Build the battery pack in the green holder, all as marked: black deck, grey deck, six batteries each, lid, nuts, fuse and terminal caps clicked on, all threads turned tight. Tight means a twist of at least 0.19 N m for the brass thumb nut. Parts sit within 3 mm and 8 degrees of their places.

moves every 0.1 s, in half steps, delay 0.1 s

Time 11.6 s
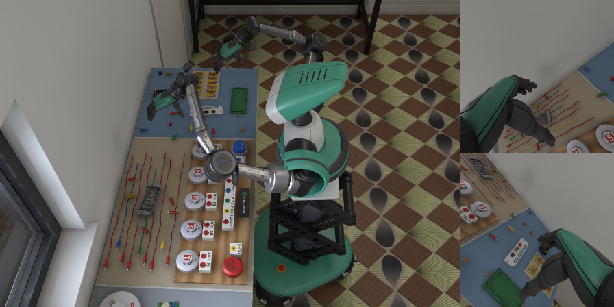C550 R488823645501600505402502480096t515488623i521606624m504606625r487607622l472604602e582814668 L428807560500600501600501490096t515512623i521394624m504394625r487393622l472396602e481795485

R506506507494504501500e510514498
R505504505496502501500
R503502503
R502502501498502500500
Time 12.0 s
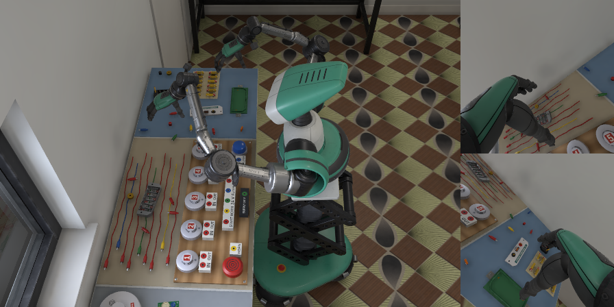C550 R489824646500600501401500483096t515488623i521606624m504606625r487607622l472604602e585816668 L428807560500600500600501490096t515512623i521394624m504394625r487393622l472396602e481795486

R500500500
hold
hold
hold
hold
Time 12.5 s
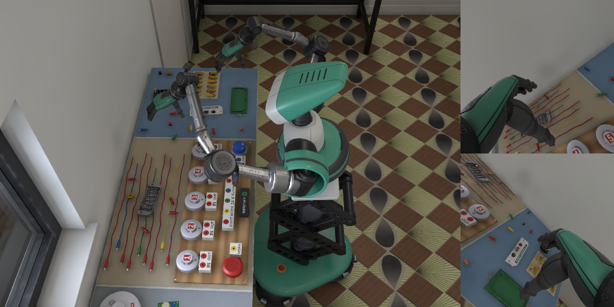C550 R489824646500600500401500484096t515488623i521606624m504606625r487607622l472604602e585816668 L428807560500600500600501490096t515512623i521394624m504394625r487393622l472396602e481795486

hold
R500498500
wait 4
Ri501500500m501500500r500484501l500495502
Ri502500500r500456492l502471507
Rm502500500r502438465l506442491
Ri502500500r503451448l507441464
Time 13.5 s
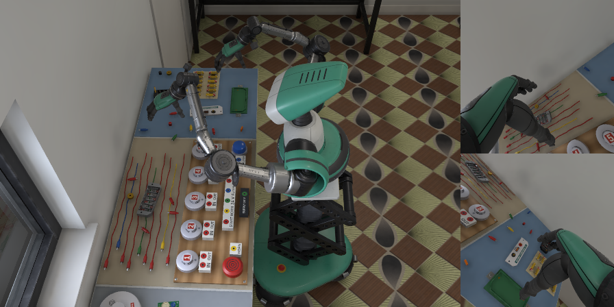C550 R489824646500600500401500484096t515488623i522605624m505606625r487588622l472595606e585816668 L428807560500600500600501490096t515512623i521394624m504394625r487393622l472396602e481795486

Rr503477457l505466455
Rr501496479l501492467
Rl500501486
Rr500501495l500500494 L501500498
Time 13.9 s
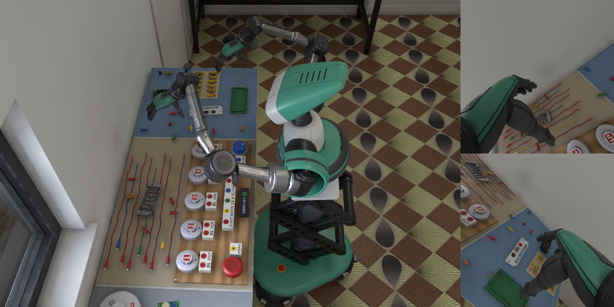C550 R489824646500600500401500484096t515488623i524605624m506606625r490539571l478539565e585816668 L428807560500600500600501490096t515512623i521394624m504394625r487393622l472396602e481795486

L510504475500502500500
Rr500500498 L523510443500504500500
Rr500500499 L536516411500506500500
L544522391500508500500
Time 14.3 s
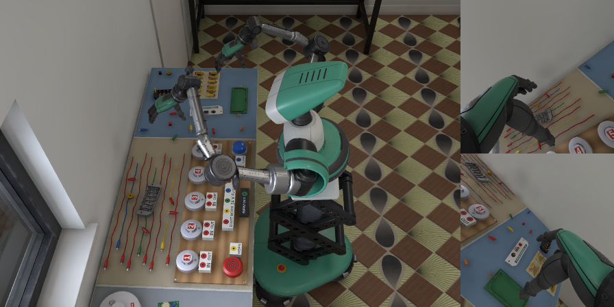C550 R489824646500600500401500484096t515488623i524605624m506606625r490540566l478539560e585816668 L430808555499600500599501489096t515512623i521394624m504394625r487393622l472396602e481797479

L549524379500508498500e532534375
L550524377500508498500e546532376
L551524379500510498500e558536381
L551522381500510498500e570534388
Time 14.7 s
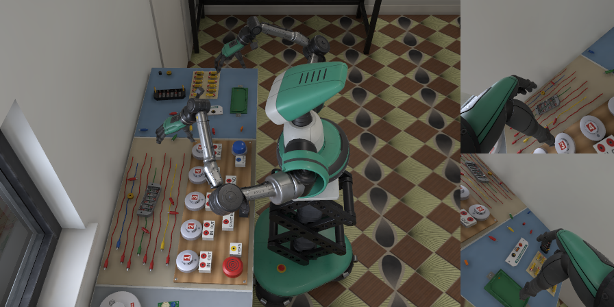C550 R489824646500600500401500484096t515488623i524605624m506606625r490540566l478539559e585816668 L439813531499600501599501484096t515512623i521394624m504394625r487393622l472396602e487804454

L551524379500510498500
L549524379500508498500
L549526379500508498500
L549524379500510498500
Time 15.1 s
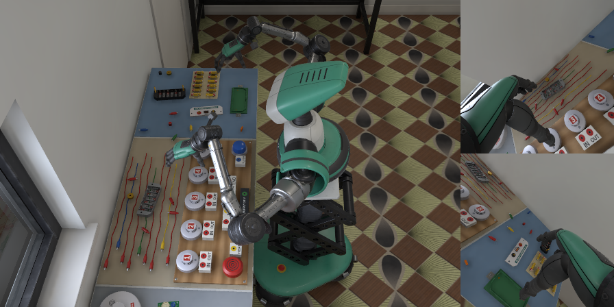C550 R489824646500600500401500484096t515488623i524605624m506606625r490540566l478539559e585816668 L450818506499600501597501477096t515512623i521394624m504394625r487393622l472396602e504812432

L551522379500510498500
L551522381498508499500
L549524381498508499500e652502465
L549524381500508500500e649506485
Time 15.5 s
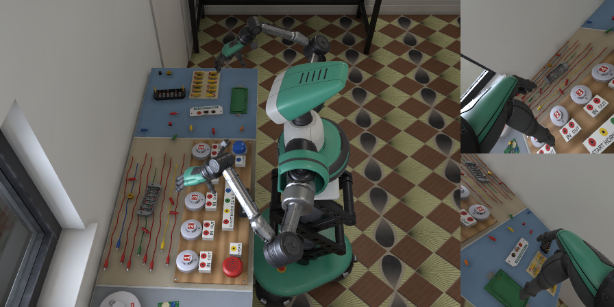C550 R489824646500600500401500484096t515488623i524605624m506606625r490540566l478539559e585816668 L461824481499600500596501471096t515512623i521394624m504394625r487393622l472396602e534815417

L543520395502508500500
R500498500 L535514415500506500500
L521510450
L508504482
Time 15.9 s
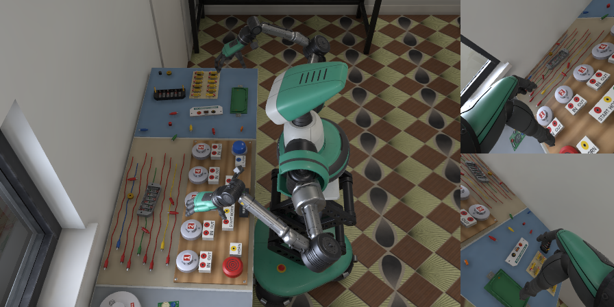C550 R489824646500600500401500484096t515488623i524605624m506606625r490540566l478539559e585816668 L470828460499600500594501465096t515512623i521394624m504394625r487393622l472396602e560816416

L500500498
hold
hold
B503506501
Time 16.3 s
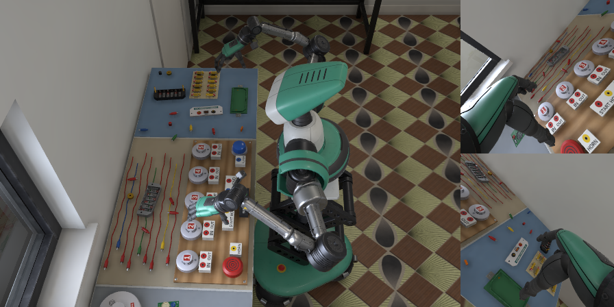C550 R489824646500600500401500484096t515488623i524605624m506606625r490540566l478539559e585816668 L471829457499600500594501465096t515512623i521394624m504394625r487393622l472396602e563816416

B509518504
B517532507
B523543509
B526550509
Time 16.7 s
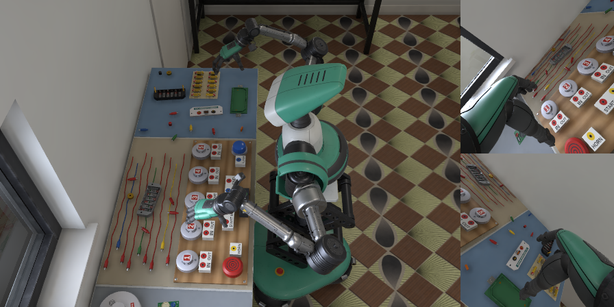C550 R485825641499600499401499483096t515488623i524605624m506606625r490540566l478539559e580816661 L469828451498600499594501466096t515512623i521394624m504394625r487393622l472396602e560816410

B526550510
B522543509
B516532507
B509518503
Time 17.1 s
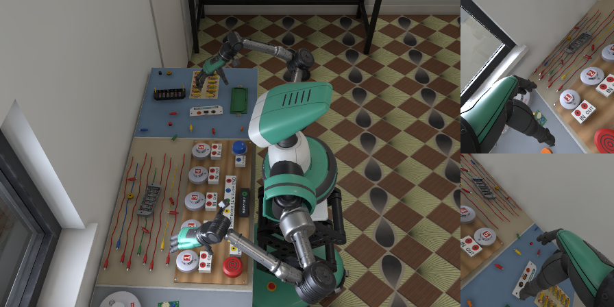C550 R468824616500600500402500480096t515488623i524605624m506606625r490540566l478539559e564816643 L457829427499600500595501469096t515512623i521394624m504394625r487393622l472396602e551816390

hold
hold
hold
hold
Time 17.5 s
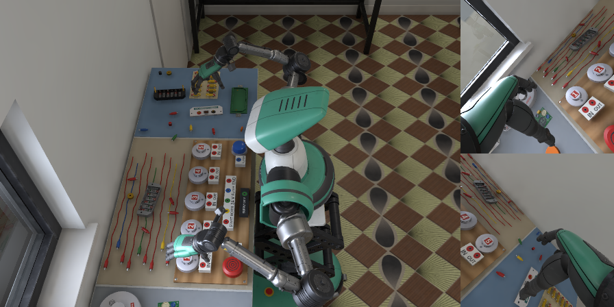C550 R466824613500600500402500480096t515488623i524605624m506606625r490540566l478539559e561816638 L456829423499600500595501469096t515512623i521394624m504394625r487393622l472396602e549816386

hold
hold
hold
hold
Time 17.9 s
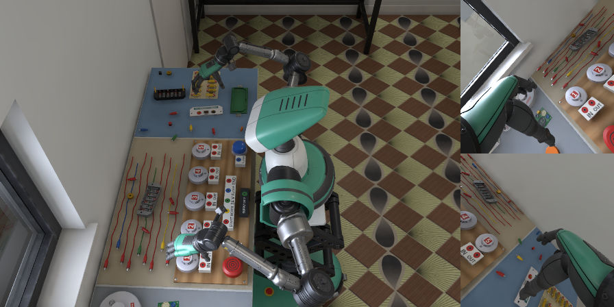C550 R466824612500600500402500480096t515488623i524605624m506606625r490540566l478539559e561816638 L456829423499600500595501470096t515512623i521394624m504394625r487393622l472396602e549816386

hold
hold
R480516519500516500500t500503501i500494501m500497500
R461532544500534500500t500508501i500489501m500492500
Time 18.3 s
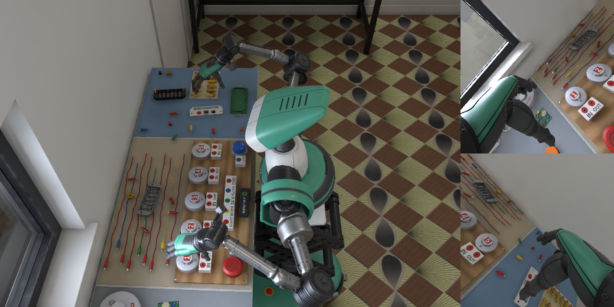C550 R466824613500600500402500480096t515488623i524605624m506606625r490540566l478539559e561816638 L456829423499600500595501469096t515512623i521394624m504394625r487393622l472396602e549816386

R442550566500550498500t500512501i500486501m500488500
R431558579500560500500t500511501i500495500m500488500
R426564584502566500500t500505500i500496500m500495500
R426564584502568500500t500504500m500496500
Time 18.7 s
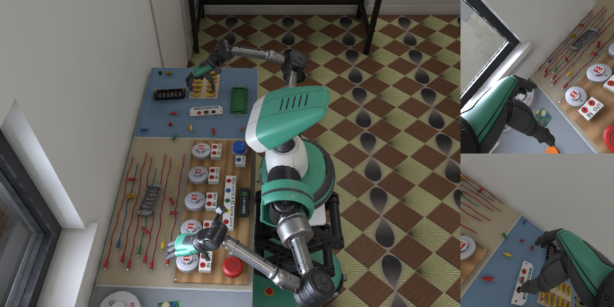C550 R455833625500600500401500512079t515499624i524592626m506595625r490540566l478539559e557815639 L456829423499600500595501469096t515512623i521394624m504394625r487393622l472396602e549816386

R425564582502566500500t500510500i500494500m500496500r500500499l501500499
R426564584502566501500t500501500i500499500m500498500r500500501l501500500
R424564584502568501500t500508500i500496500m500495500r500500499
R424564584502568500500t500497500i500502500m501500500r500500501l500500501
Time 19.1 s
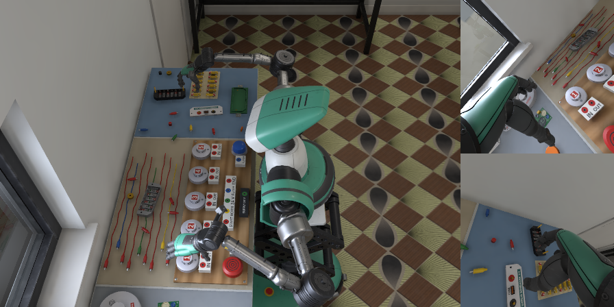C550 R440847642501600500417501556068t515506625i524588626m506590625r490540565l479539559e542816641 L456829423499600500595501469096t515512623i521394624m504394625r487393622l472396602e549816386

R426566584502566500500m500501500
R426566584502566500500m500502500e390526477
R429560581502564501500
R430552577502562501500
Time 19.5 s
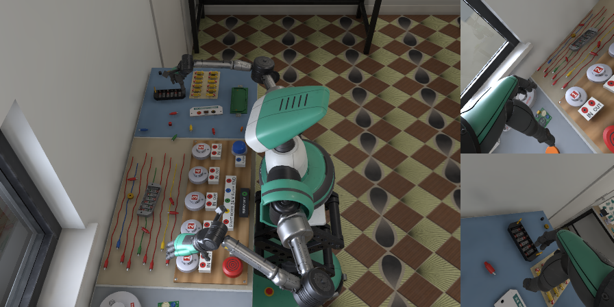C550 R424860659502600499452502588071t515504625i524590626m506590625r490540566l479539560e521822639 L456829423499600500595501469096t515512623i521394624m504394625r487393622l472396602e549816386

R440548566502554500500
R450540555502544500500
R470526536504530501500
R487512515
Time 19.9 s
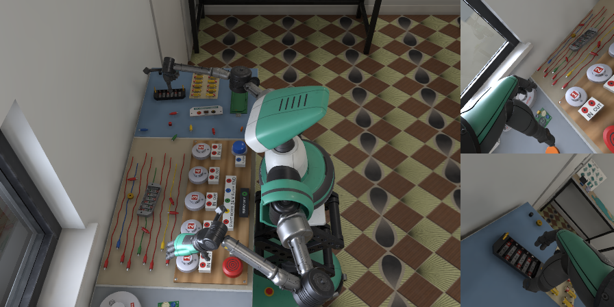C550 R411870673502600499488502599072t515504625i524590626m506590625r490540566l479539560e496826627 L456829423499600500595501470096t515512623i521394624m504394625r487393622l472396602e549816386

R499500504502504501500
R500498502
hold
hold
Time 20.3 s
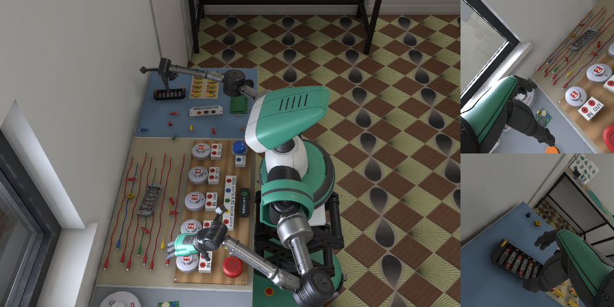C550 R409871676501600500494500600072t515504625i524590626m506590625r490540566l479539560e492826623 L456828423499600500595501469096t515512623i521394624m504394625r487393622l472396602e549816386

hold
hold
R500520502
R499540504
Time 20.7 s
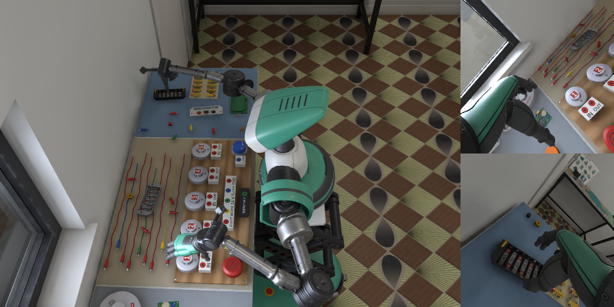C550 R409871676501600500494500600072t515504625i524590626m506590625r490540566l479539560e492826623 L456829423499600500595501469096t515512623i521394624m504394625r487393622l472396602e549816386

R497548505
R499544502
R500538500
R502534500
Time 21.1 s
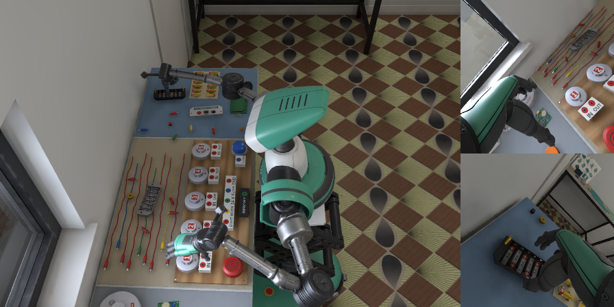C550 R409880676501600500494500600072t515504625i524590626m506590625r490540566l479539560e491829622 L456829423499600500595501469096t515512623i521394624m504394625r487393622l472396602e549816386

R500520500
hold
hold
hold
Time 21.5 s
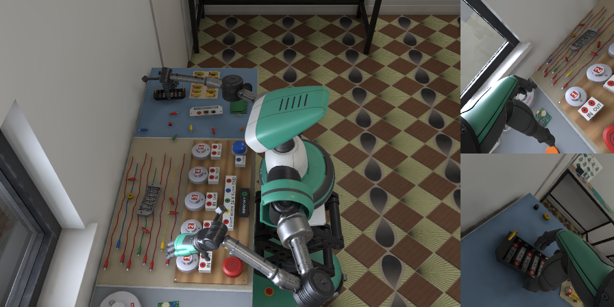C550 R409885676501600500494500600072t515504625i524590626m506590625r490540566l479539560e490831621 L456829423499600500595501469096t515512623i521394624m504394625r487393622l472396602e549816386

Rt500504500i500495500m500494500
Rt500510500i500490500m500489500
Rt500511500i500489500m500488500
Rt500510500i500489500m500489500
Rt500499500i500501500m500499500
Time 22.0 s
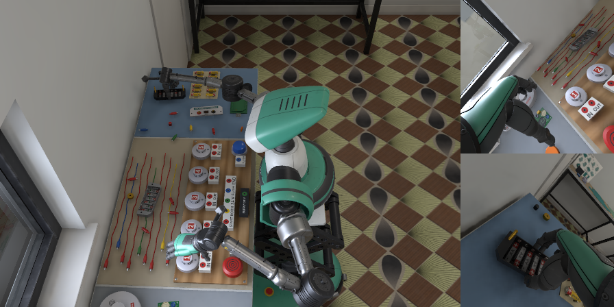C550 R409885676501600500494500600056t515510625i524581626m506581626r490540566l479539560e490831621 L456829423499600500595501469096t515512623i521394624m504394625r487393622l472396602e549816386

Rt500508500i499498500m500497499r500500498l500500499
Rt501517498i499495499m500494498r500500497l501500497
Rt501523497i499490499m500490498
Rm500490498r500500497l501501497
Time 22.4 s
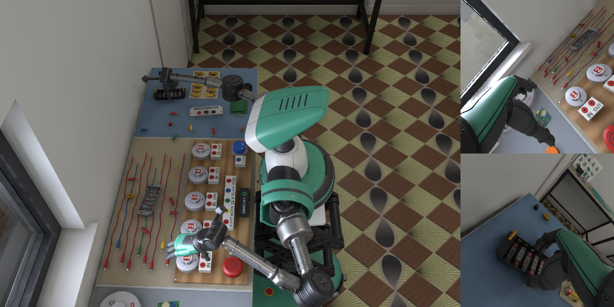C550 R409885676501600500494500600055t515511625i523581626m506581625r490540564l479539558e490831621 L456829423499600500595501469096t515512623i521394624m504394625r487393622l472396602e549816386

R500496500t501522496i499487498m500487497r500500497l501500497
R500490500
R500478500r500500497l500500498
R508462498500498500500r500500497l500500498
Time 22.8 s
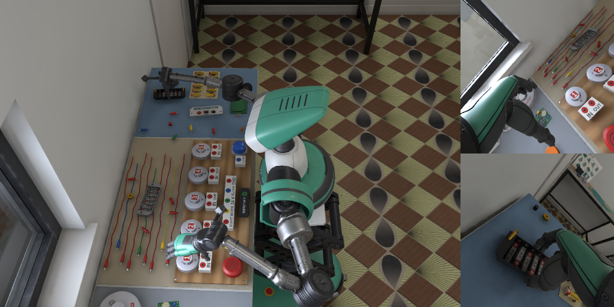C550 R409884676501600500494500600054t515511624i523580625m507580625r491540561l480539555e490830621 L456829423499600500595501469096t515512623i521394624m504394625r487393622l472396602e549816386

R522444497499490502500
R544430495499480502500t501523497i499489499r499501497l500501498
R570422493500468500500
R592428488500456500500e640466569
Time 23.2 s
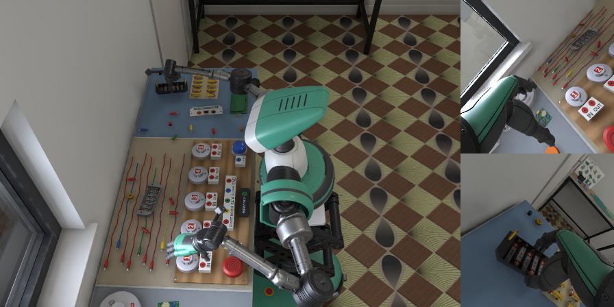C550 R415872675500600500484500599054t515511624i523580625m507580625r490540558l479540552e500828629 L456829423499600500595501469096t515512623i521394624m504394625r487393622l472396602e549816386

R607442484500448500500
R619464482498442500500r500501499l500501499
R623482481498440499500
R625492482500438500500
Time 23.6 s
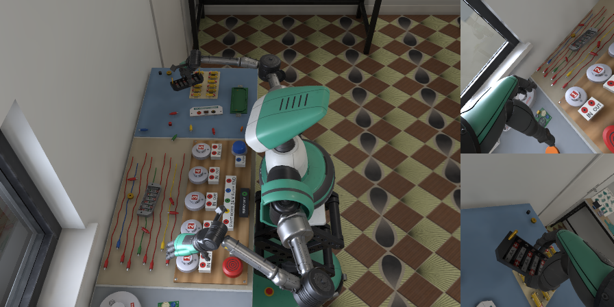C550 R438862672500600501449500586054t515511624i523580625m507580625r490541557l478541551e531821641 L456829423499600500595501469096t515512623i521394624m504394625r487393622l472396602e549816386

R627498480500438500500r500502499e656452475
R629498479498438500500e643468461
R627498482498438499500
R628496484498438500500
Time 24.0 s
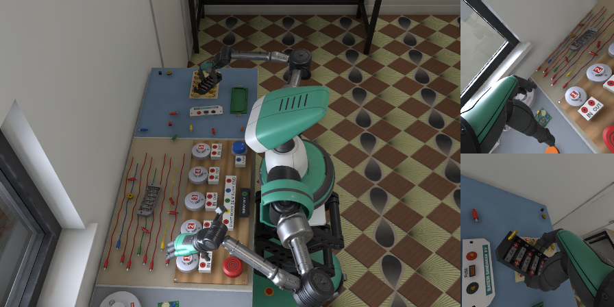C550 R464862668500600501417500556054t515511624i523580625m507580625r490543556l478541551e564811637 L456828423499600500595501469096t515512623i521394624m504394625r487393622l472396602e549817386

R625500482498440500500
R613500483498446500500e583528445
R595506485500454500500
R571520489500464498500
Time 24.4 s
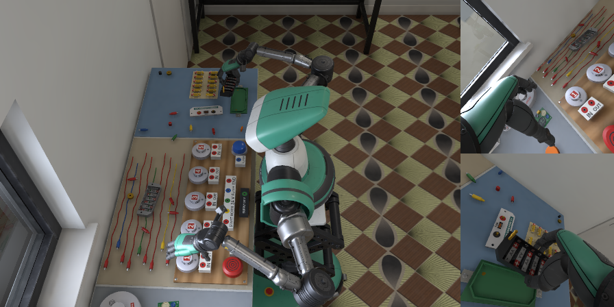C550 R488862664500600500402500519054t515511624i523580625m507580625r490543556l478541551e585812625 L456829423499600500595501469096t515512623i521394624m504394625r487393622l472396602e549816386

R542540496498478499500
R520556499498490499500
R506562501
R502548500
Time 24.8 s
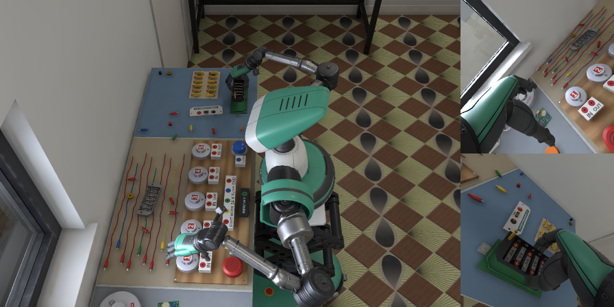C550 R496871663501600500400501505054t515511624i523580625m507580625r490543556l478541551e591817621 L456829423499600500595501469096t515512623i521394624m504394625r487393622l472396602e549816386

R500524500
hold
hold
hold
R500500500
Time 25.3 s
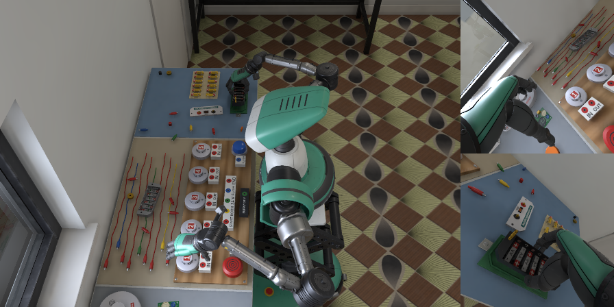C550 R496876663501600500400501505054t515511624i523580625m507580625r490543556l478541551e591818621 L456829423499600500595501469096t515512623i521394624m504394625r487393622l472396602e549816386

R500506500
R500510498
R500510498
R500510500500498500500
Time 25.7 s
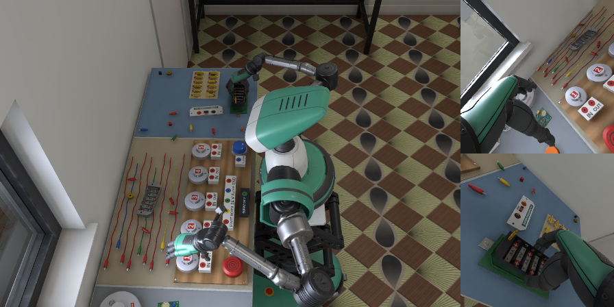C550 R496877663501600499400501505054t515511624i523580625m507580625r490543556l478541551e591818621 L456829423499600500595501469096t515512623i521394624m504394625r487393622l472396602e549816386

R502510500
R502510500
R501510498
R500510498
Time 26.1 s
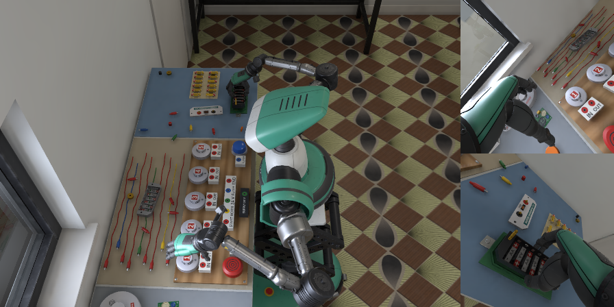C550 R497880663501600499400501504054t515511624i523580625m507580625r490543556l478541551e590819621 L456829423499600500595501469096t515512623i521394624m504394625r487393622l472396602e549816386

R500510498
R500510500
R500510500
R500510500
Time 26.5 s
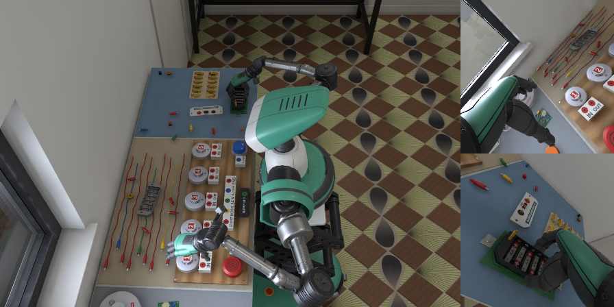C550 R496882663501600499400501504054t515511624i523580625m507580625r490543556l478541551e590819621 L456829423499600500595501469096t515512623i521394624m504394625r487393622l472396602e549816386

R500510500
R500508500
hold
hold
hold
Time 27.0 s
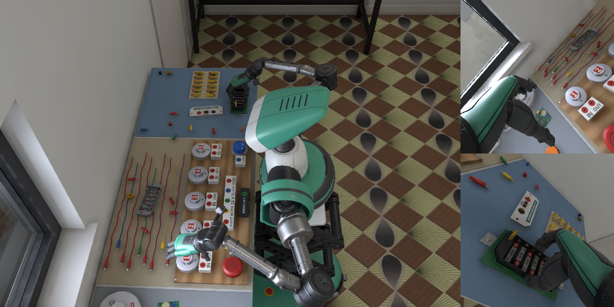C550 R496884663501600500400501504054t515511624i523580625m507580625r490543556l478541551e590819622 L456829423499600500595501469096t515512623i521394624m504394625r487393622l472396602e549816386

R500500500
hold
hold
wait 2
Rt501518498i500492499m499491498
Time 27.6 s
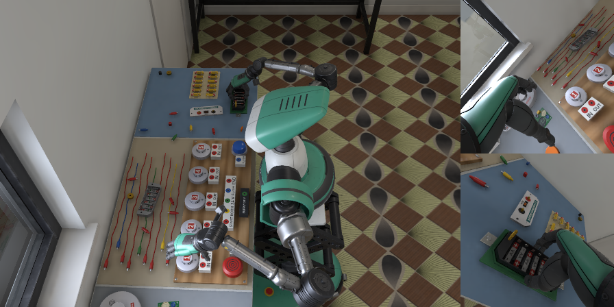C550 R496884663501600499400501504054t515511624i523580625m507580625r490543556l478541551e590819622 L456829423499600500595501469096t515512623i521394624m504394625r487393622l472396602e549816386

Rt500506500i500497500m500497500
Rt500499500i500501500m500501500
Rt500499500
Rt500499500i500502500m500502500
Rt500498500i500503500m500502500
Rt500495500i500506500m500506500r500499501l500499501
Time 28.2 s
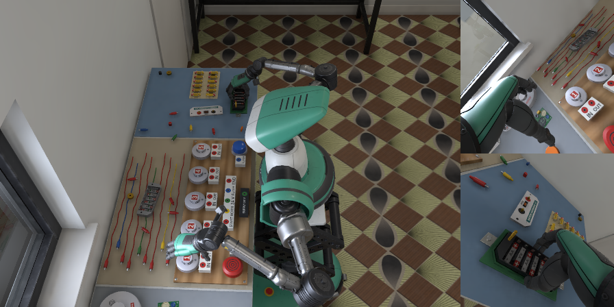C550 R496884663501600499400501504058t515508624i524582625m506582625r490543556l478541551e590819622 L456829423499600500595501469096t515512623i521394624m504394625r487393622l472396602e549816386

Rt500496500r500499502l501498503
Rt500499500r500498506l501498505
Rr500499504
hold
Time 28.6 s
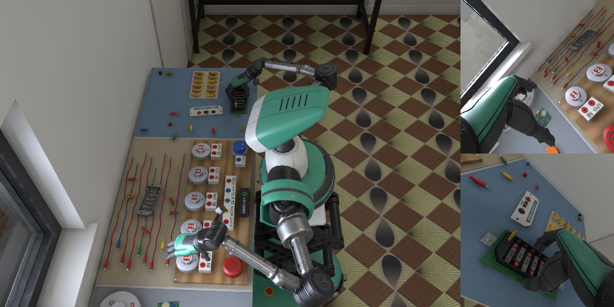C550 R496884663501600499400501504067t515505625i524587625m506587625r490541560l479539555e590819622 L456829423499600500595501469096t515512623i521394624m504394625r487393622l472396602e549816386

R500494500r500498503l500500502
R501486498r500498503
R501472498r500499503l500500502
R500456500r500500502l500500502
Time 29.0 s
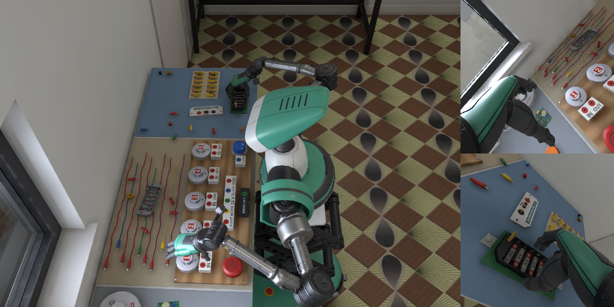C550 R497882663501600499400501504066t515506624i524587625m506587625r490539563l479539557e590819621 L456829423499600500595501469096t515512623i521394624m504394625r487393622l472396602e549816386

R500442500
R500436500r500501502l500500502
R500440500
R500452500
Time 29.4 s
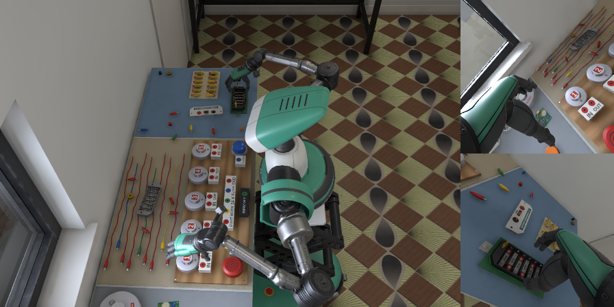C550 R496870663501600500400501504066t515506624i524587625m506587625r490540565l478539559e591817620 L456829423499600500595501469096t515512623i521394624m504394625r487393622l472396602e549816386

R500472500
hold
hold
hold
hold
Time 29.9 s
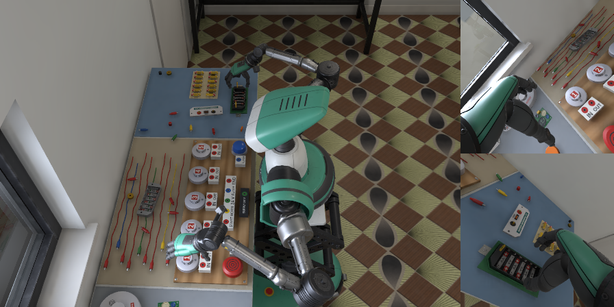C550 R497865663501600499400501504066t515506624i524587625m506587625r490540566l478539560e591815620 L456829423499600500595501469096t515512623i521394624m504394625r487393622l472396602e549816386

hold
Rt500498500i499503500m499495499
Rt500493501i496509501m499478490
Rt500487500i493515500m499463472
Rt500485498i493514498m500464459
Rt500489498m502479461
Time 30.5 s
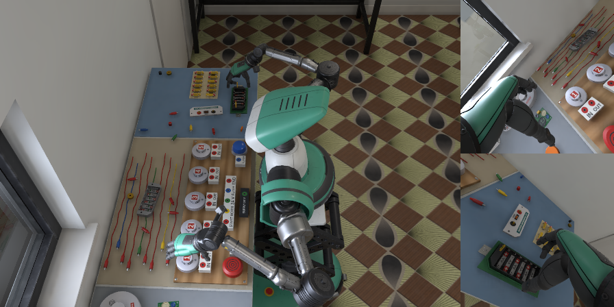C550 R497865663501600499400501504067t515496625i519599626m503557607r490540566l478539560e591815620 L456829423499600500595501469096t515512623i521394624m504394625r487393622l472396602e549816386

hold
hold
Rm500499497
R499500502500502500500t501502501i500498501
R486500512500516500500t500508501i499493501m500500499
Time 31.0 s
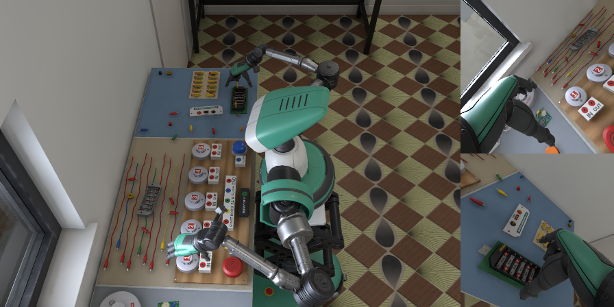C550 R496865663501600499400501504072t515488623i515605624m506544576r490540566l478539560e591815620 L456829423499600500595501469096t515512623i521394624m504394625r487393622l472396602e549816386

R472502521498534500500t500513501i499489501
R460506530496552501500t500513501i500488501e476472518
R454508538496564501500i500493499e465466525
R448508541498570500500t500504499i500492499e456462529
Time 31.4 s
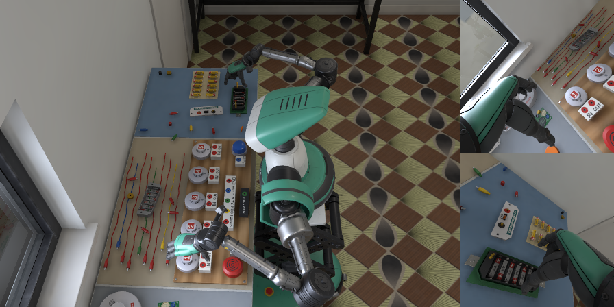C550 R492866667501600498404501526054t515499625i515593626m506544575r490540566l478539560e588812623 L456829423499600500595501469096t515512623i521394624m504394625r487393622l472396602e549816386

R448506541499572502500t500502498i500490500e448468533
R448510541499572502500t500508499i500488500e442482534
R448514541499572504500t500511500i500488500e435498538
R448524541499572504500t500511500i500488500
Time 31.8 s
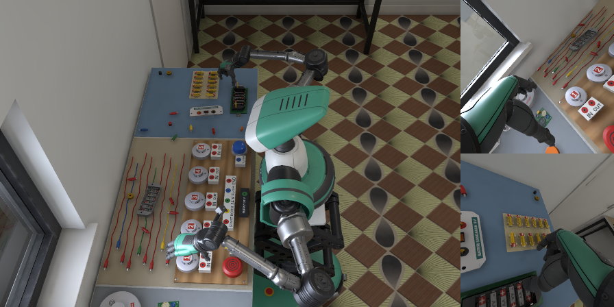C550 R481868675498600496429502570042t515506624i515582626m506544575r490540566l478539560e578806629 L456829423499600500595501469096t515512623i521394624m504394625r487393622l472396602e549816386

R449530543501572504500t500511500i500488500
R450540541500572502500t500509500i500492500
R452544538500570502500t500509500i500494500
R460540532500558502500t500510500i500496500
